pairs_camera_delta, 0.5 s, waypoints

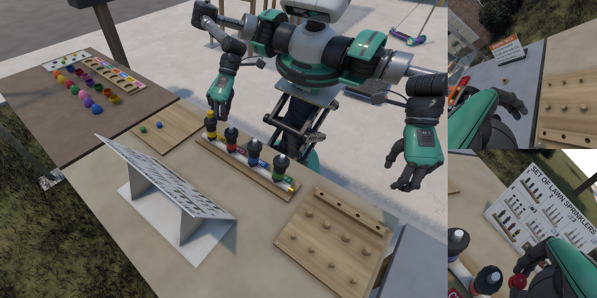R 2 -120 792, 2 68 74, -46 66 -60, 19, tips 15 27 125, 23 59 126, 6 61 125, -10 41 60, -22 41 55. L 434 66 573, 3 68 74, 12 -73 67, 51, tips 15 -14 124, 24 -79 125, 7 -79 126, -10 -40 66, -21 -39 59. Base. Camera 699, -3 -68 -73

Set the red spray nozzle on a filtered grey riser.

R: position x=+25 y=+15 z=-3 rotation rx=-0.4 ry=-1.4 rz=-2.1 grip=-14 thumb thumb_x=+0 thumb_y=+6 thumb_z=-1 index index_x=+0 index_y=-4 index_z=-1 middle middle_x=+1 middle_y=-2 middle_z=+0 ring ring_x=+0 ring_y=+0 ring_z=+0 little little_x=+0 little_y=+0 little_z=+0 | L: position x=+0 y=+0 z=+0 grip=+1 thumb thumb_x=+0 thumb_y=+0 thumb_z=+0 index index_x=+0 index_y=-1 index_z=+0 middle middle_x=+0 middle_y=+0 middle_z=+0 ring ring_x=+0 ring_y=+0 ring_z=+0 little little_x=+0 little_y=+0 little_z=+0 | base forward=+0 left=+0 turn_left=-0.1
